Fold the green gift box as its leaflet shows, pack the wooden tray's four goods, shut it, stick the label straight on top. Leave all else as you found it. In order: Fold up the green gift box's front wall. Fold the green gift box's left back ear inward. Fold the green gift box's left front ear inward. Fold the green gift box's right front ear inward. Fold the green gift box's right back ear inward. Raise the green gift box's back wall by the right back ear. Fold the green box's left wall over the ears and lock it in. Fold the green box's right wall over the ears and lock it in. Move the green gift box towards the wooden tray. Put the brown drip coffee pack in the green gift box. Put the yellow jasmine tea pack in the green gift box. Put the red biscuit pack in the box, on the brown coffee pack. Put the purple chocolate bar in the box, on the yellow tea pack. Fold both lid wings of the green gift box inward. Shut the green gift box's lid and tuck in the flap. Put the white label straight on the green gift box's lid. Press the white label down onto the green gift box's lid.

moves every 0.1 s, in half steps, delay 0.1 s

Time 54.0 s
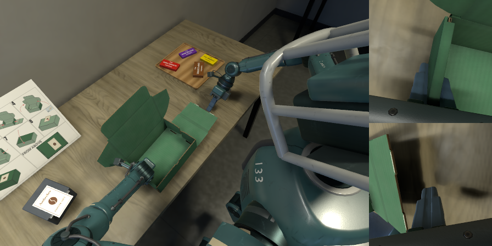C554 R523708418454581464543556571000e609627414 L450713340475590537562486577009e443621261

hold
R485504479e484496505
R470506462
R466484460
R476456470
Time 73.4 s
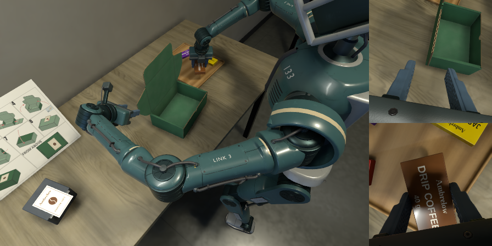C554 R515699485496597526600502508055e581616490 L448663383533568565589500455045e487620298

R500452398490440501500
R496452398492442501500
R489454395494446500500
R481464395498450498500e455480477
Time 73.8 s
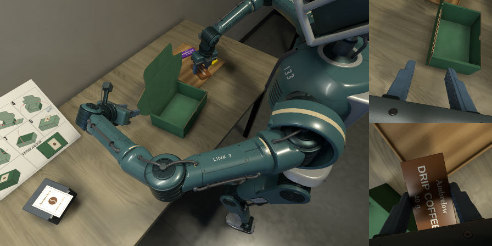C554 R514689463486598516587505549055e582611491 L448663383533568565589500455045e487619298

R471472396502454498500e436480464
R460482397504460498500e425488453
R452492397506466498500e419494443
R444500400506470498500
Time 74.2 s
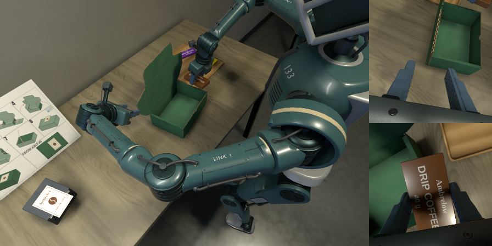C554 R507683442483598513568502574055e570607484 L448663383533568565589500455045e487618298

R438508406506474500500
R433516414504478502500
R431522421502480502500e439518426
R432524432500484504500
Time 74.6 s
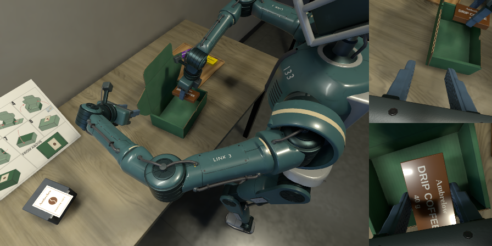C554 R493685422480597514553499585055e553609469 L448663383533568565589500455045e487619298

R436524440500488506500
R453520457500492504500
R475510480
hold
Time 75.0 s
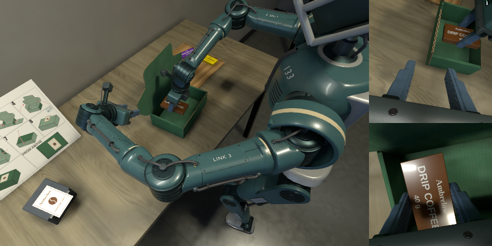C554 R482690411478597512546499589055e544614455 L448663383533568565589500455045e487619298

hold
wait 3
R500500502
hold
hold
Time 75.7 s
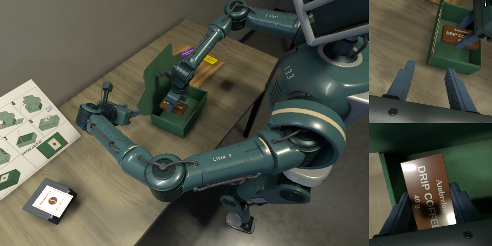C554 R481690412477597512546500589055e544615455 L448663383533568565589500455045e487619298

hold
R500528500
R500556500
R502572498498500500500
R500566498e497534488
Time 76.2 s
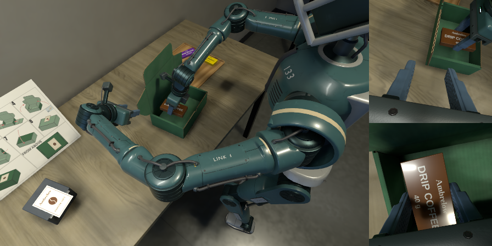C554 R482696412477597512546499589055e544618454 L448663383533568565589500455045e487619298

R500558498
R500548498
R500542500
R500532500500500500513
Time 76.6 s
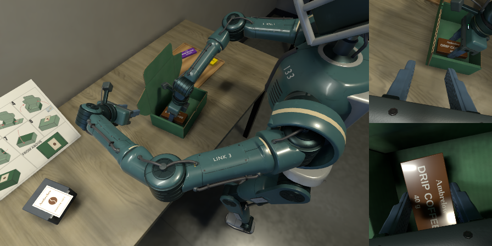C554 R481709412477597512546500589055e543625452 L448663383533568565589500455045e487618298

R500518500
hold
hold
hold
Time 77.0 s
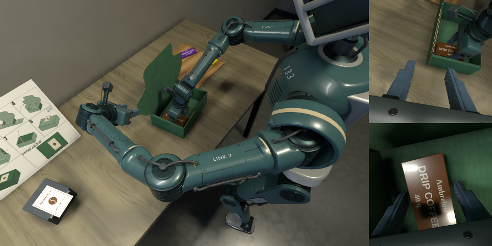C554 R481713412477597512546500589068e543628451 L448663383533568565589500455045e487618298

hold
R500454502
R500410502e503442522
R502390506e504430524
R509400517e510436531
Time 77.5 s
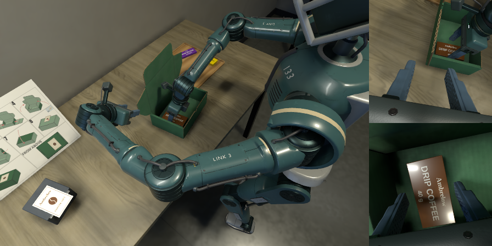C554 R481704412477597512546500589068e544623453 L448663383533568565589500455045e487618298

R521424543502500500500 L500500500
R536450570
R546466589500502502500
R552480595500504502500e565478580
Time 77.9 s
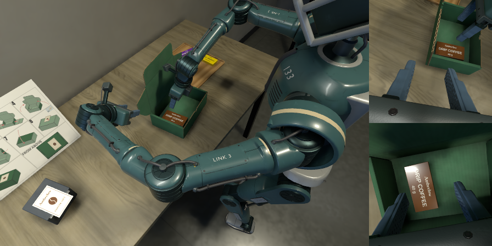C554 R486687420477596512546500589068e549612463 L448663383533568565589500455045e487619298

R554490598500504500500e573480577
R552492597500504500500e576484569
R554500600500506500500e578494563
R552502597500506502500e581498557
